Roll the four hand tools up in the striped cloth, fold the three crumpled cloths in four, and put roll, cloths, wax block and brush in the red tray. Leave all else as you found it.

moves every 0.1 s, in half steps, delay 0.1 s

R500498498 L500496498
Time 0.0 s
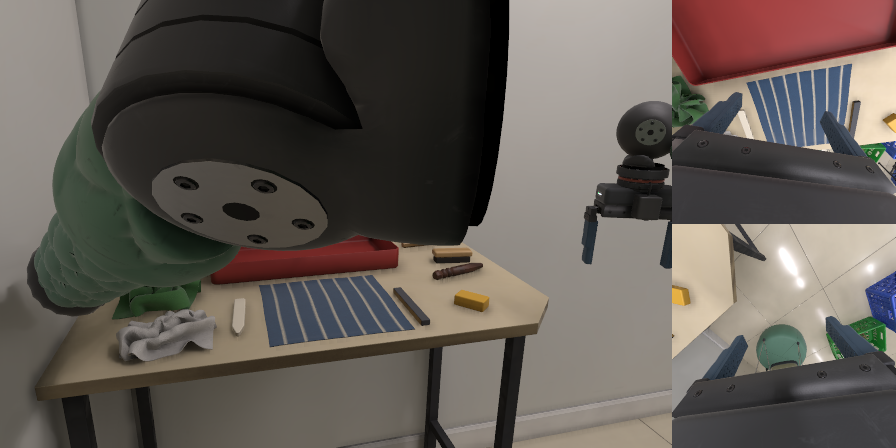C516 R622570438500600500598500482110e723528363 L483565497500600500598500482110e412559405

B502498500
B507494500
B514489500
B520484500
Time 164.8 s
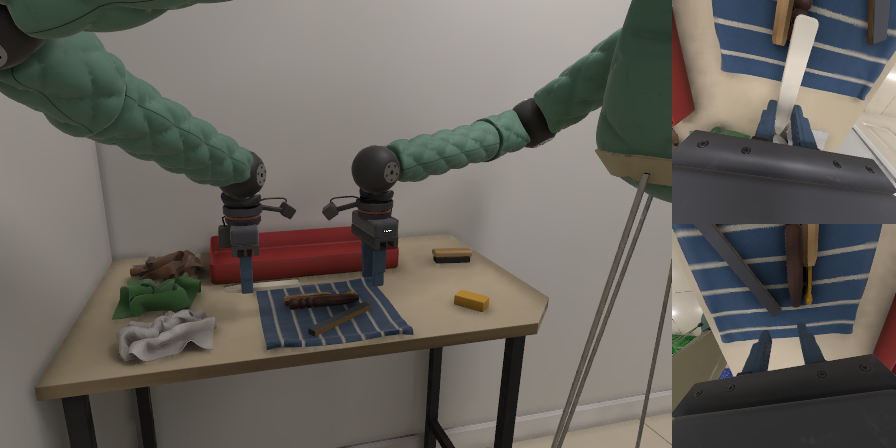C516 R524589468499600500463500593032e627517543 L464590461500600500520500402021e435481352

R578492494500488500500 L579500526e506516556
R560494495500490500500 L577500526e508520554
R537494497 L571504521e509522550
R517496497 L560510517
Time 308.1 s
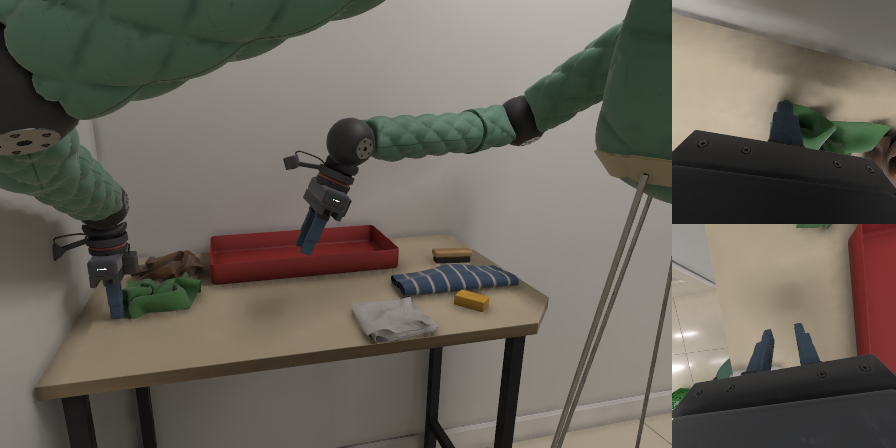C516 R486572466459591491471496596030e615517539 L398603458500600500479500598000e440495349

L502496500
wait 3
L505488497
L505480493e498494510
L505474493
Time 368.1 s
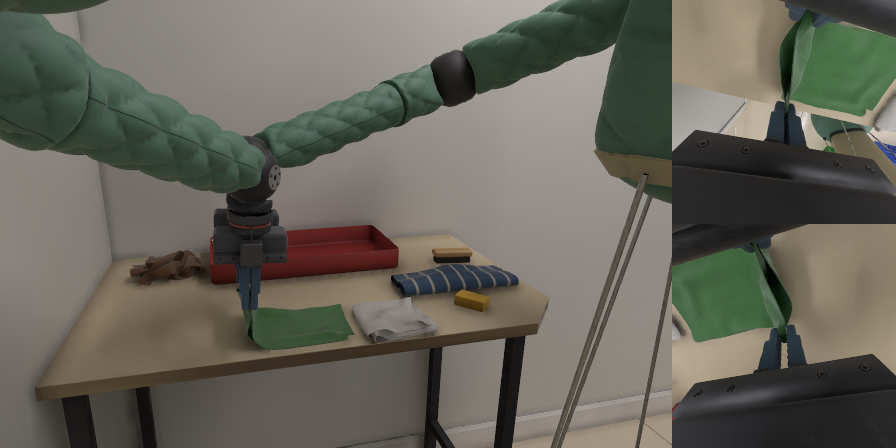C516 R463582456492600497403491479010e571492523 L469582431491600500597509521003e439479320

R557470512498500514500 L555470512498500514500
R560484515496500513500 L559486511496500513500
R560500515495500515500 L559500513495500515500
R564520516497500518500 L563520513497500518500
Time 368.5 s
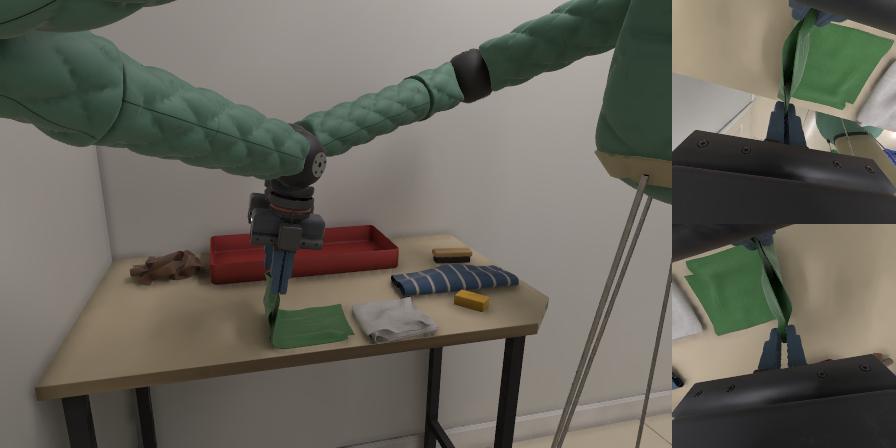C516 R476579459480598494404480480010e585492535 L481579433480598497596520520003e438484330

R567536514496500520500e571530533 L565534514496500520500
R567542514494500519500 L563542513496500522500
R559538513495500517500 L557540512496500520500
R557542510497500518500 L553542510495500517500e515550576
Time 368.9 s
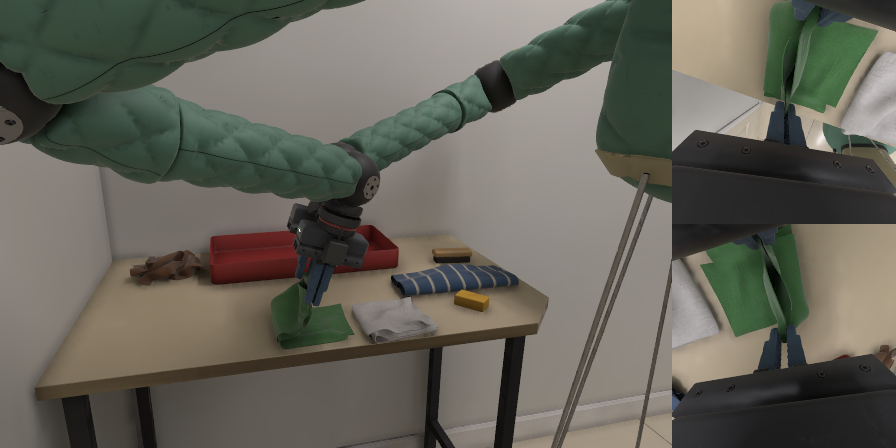C516 R489588463467594491408466481010e603500542 L494588437466594494592535520003e440496346

R551540509497500518500 L549540509495500517500
R545538510497500516500 L545536508497500516500
R541534507498500512500 L539532507498500512500
R531524506499500508500 L530526505499500508500
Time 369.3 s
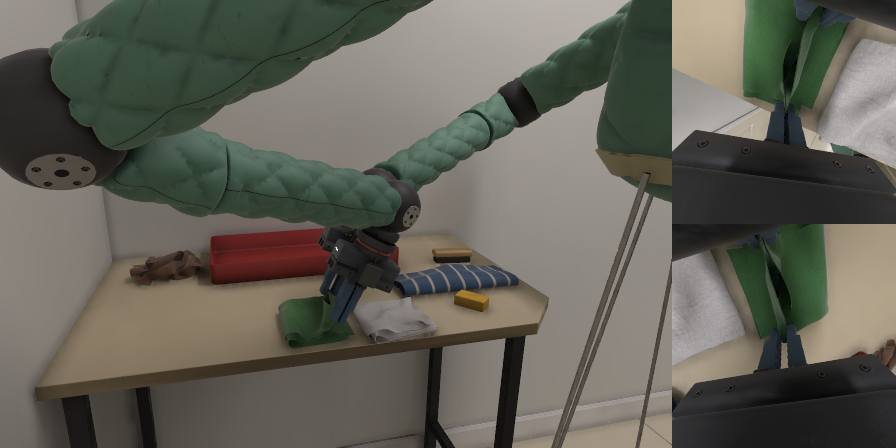C516 R499597465456589489413455482010e618508544 L504597439455589492587545519003e445507360

R520514504499500504500 L520516504
R508506499
R504502499
L502498500
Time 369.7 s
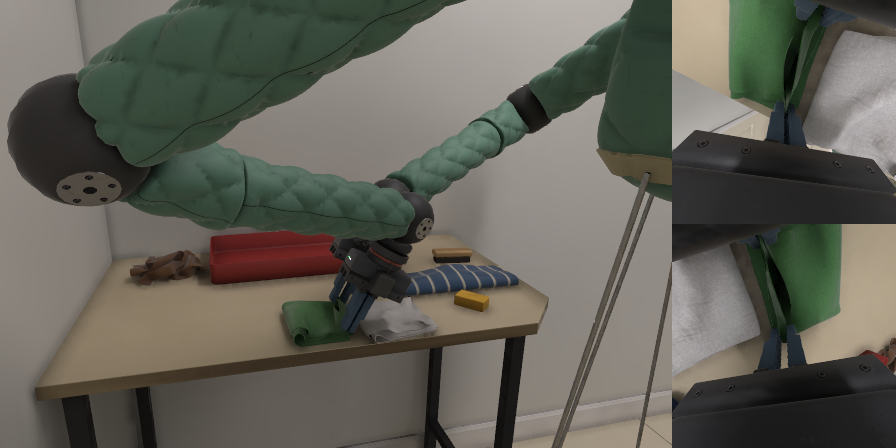C516 R502599465455588489414453482010e621510544 L506599439454589492587547518003e446509362

hold
hold
hold
L507498497
L509498496
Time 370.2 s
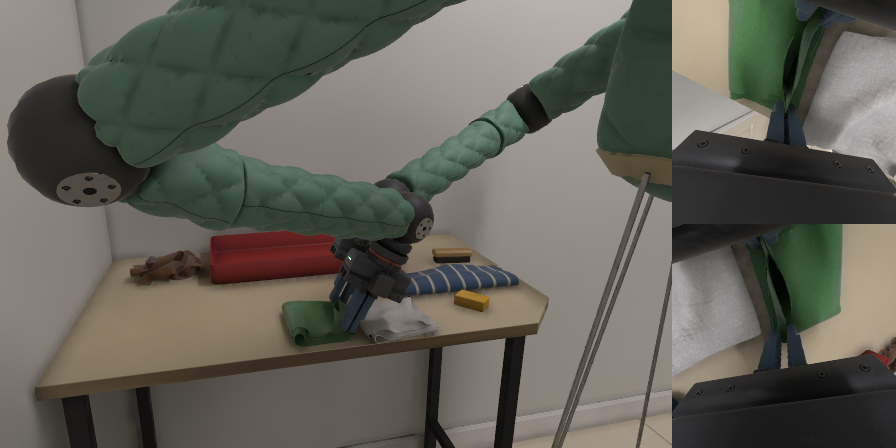C516 R502599465455588489413453482010e621510545 L506600439454589492587546518003e446509362

R504498499 L509498494
L509498494
hold
hold
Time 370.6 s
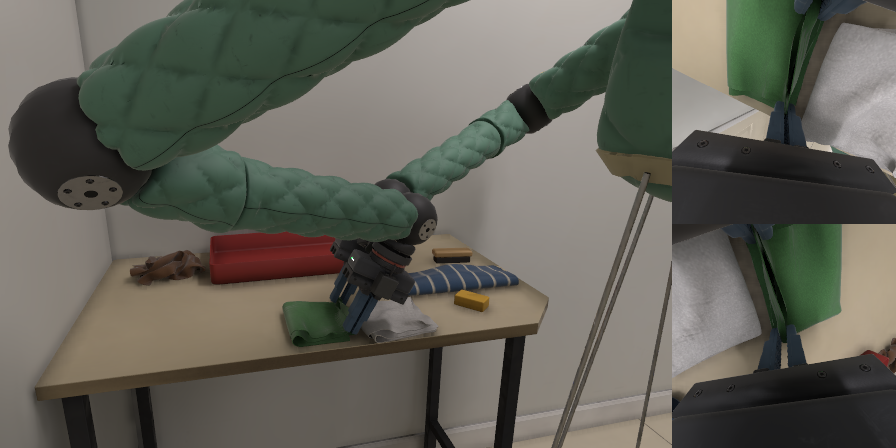C516 R502599465455588489413453482010e621510545 L507600438454589492587546518003e446510362

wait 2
R502496500500500500511 L504496501500500502514
R504494501500500500512 L504496499500500502515
L504496499500500500500
R504494499500500500505
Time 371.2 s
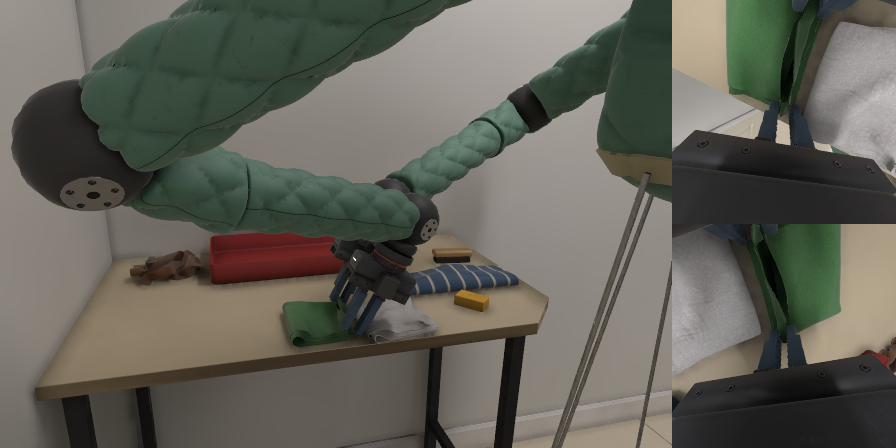C516 R502599466455588489413453482022e621510545 L508600438454588492586547518018e447510362

L504494501
R504494501 L504492501500500500503
R510484502500500498500 L510482502501500496500e495488505
R514472502501500494503 L514470501501500492500
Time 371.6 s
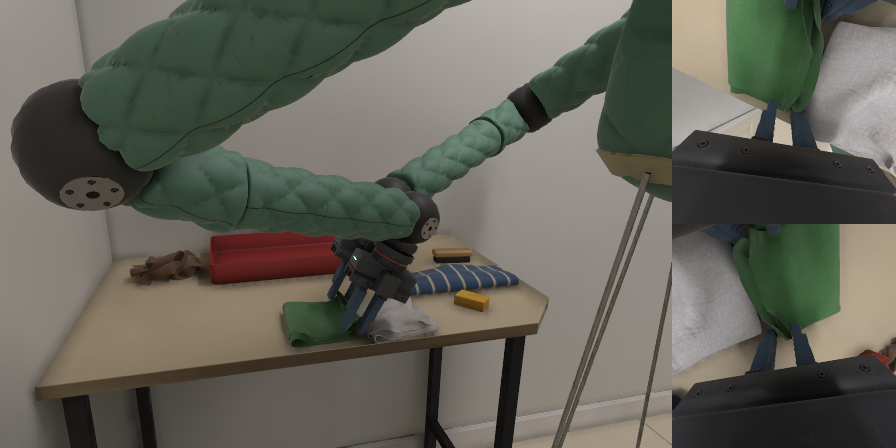C516 R502598466455589489413454482023e622509545 L508599438454589492587546518021e446509362

R516466503504500491500 L518466501501500492500
R516466503502500490500 L514466501501500492506
R509468508501504492500 L499468496502498488500
R501468514500508490504 L482468489504496487503
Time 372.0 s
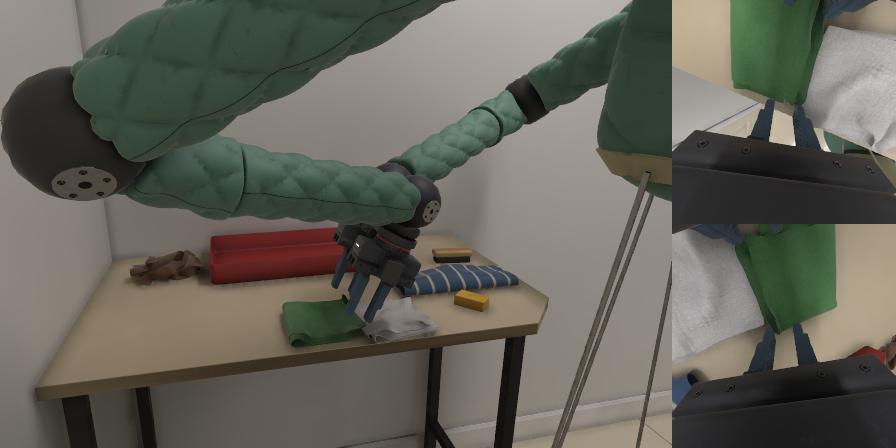C516 R505591467461591490410460482026e620503548 L511592439461592493590540519027e444506359

R497460518499512486500 L469460482505496483500
R494452521499516484500 L457454478504494476500
R493456519499520486500 L446456482506490479500e480438421
R491464515496522489500 L437462489506486481500
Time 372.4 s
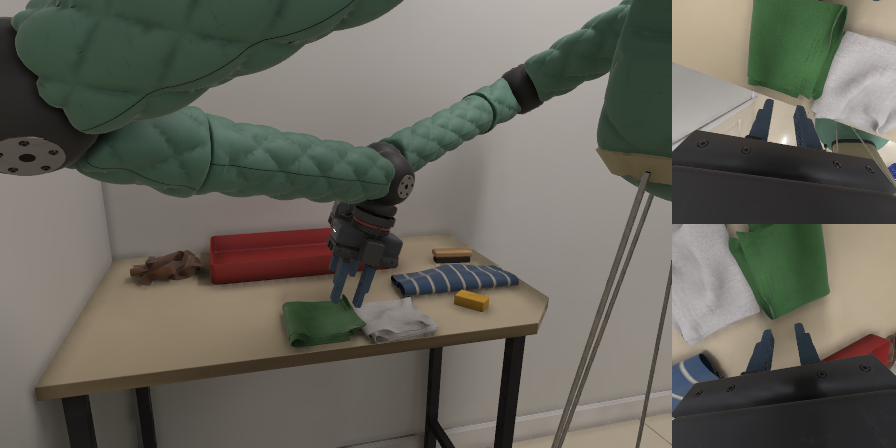C516 R504583471470595493405469492030e616496549 L502583435475597495594525524030e440494341

R488478508493526495500 L428474503504480487500
R485486503490530498500 L421484510504476491500
R486492499490530500500e492516490 L420488514503476492500
R484492497490530500500 L418486514505476493500
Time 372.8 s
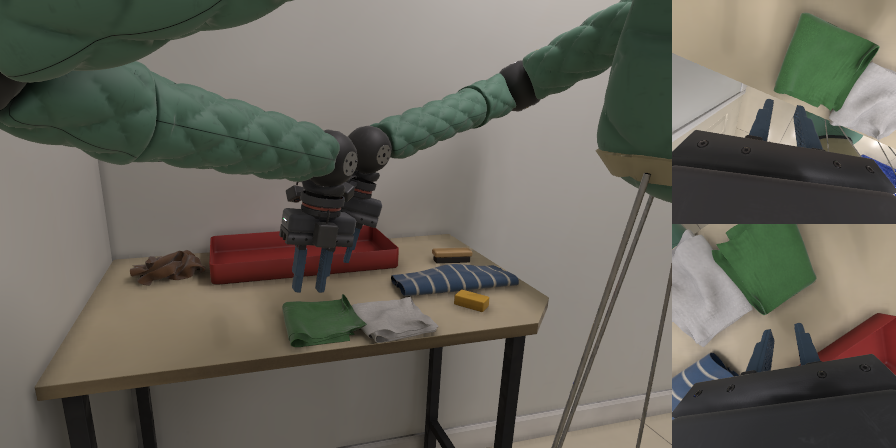C516 R500579472472596493405473514030e615498548 L485579435486599495591515540030e439486330

R485490495490532500500 L417484511505476493500
R485490495490532500500 L419486510503478492500
R484490497490530500500 L419486512505476493500e498480489
R484490499490530500500 L418486514505476493500
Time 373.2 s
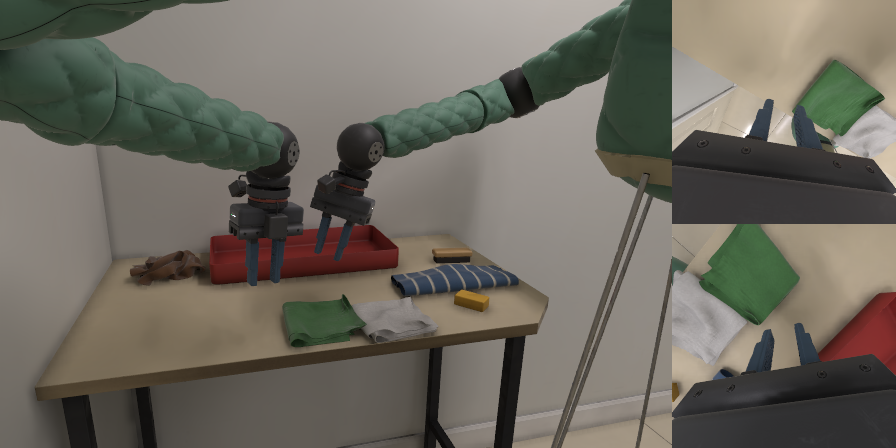C516 R496577471471595493411476538030e614502546 L467576438493600497583508556030e439481324

R486490499490532500500 L416484515505476493500
R484490499490532500500 L420486516503476492500
R484492497490530500500 L426490525503476494500
R484490497490530500500 L432494539505476497500
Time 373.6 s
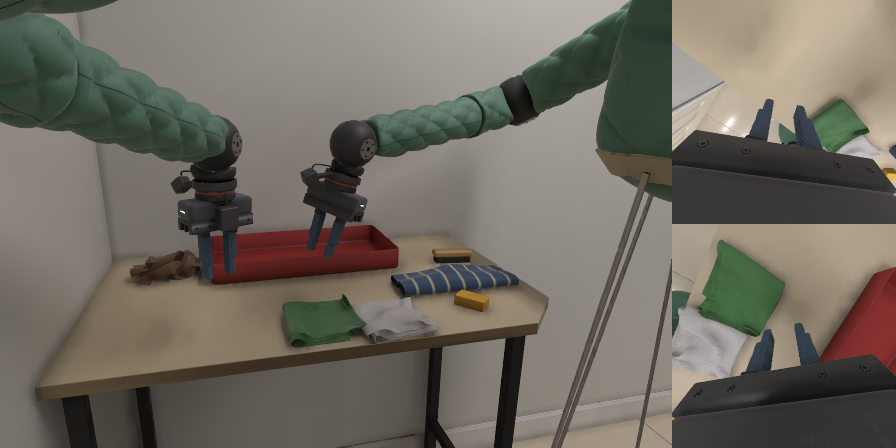C516 R492576471470595492423480560030e614507543 L448574442499600499571501571030e438479323

R484490499490530498500 L442498553506474499500e493514550
R484490499490530500500 L450502564506474501500e493518564
R486490498492530501500 L453504571504474501500e493520570
R486490499492532501500 L451504570504474501500
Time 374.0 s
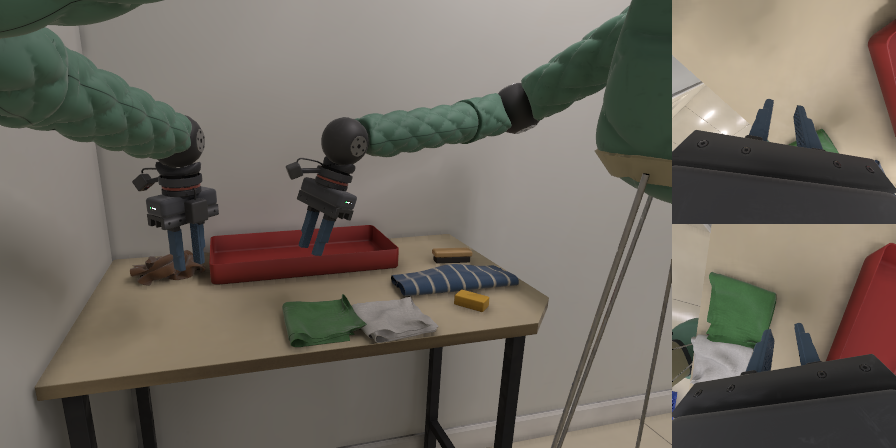C516 R488574471468594492439486578030e613511541 L434575454500600503556497583030e437482333

R484490497490532500500 L449502570506474501500
R484490497490530500500e484514485 L451502568506474501500
R488492498492524501500 L451502570506474501500
R492492499494516499500 L451504570504474501500
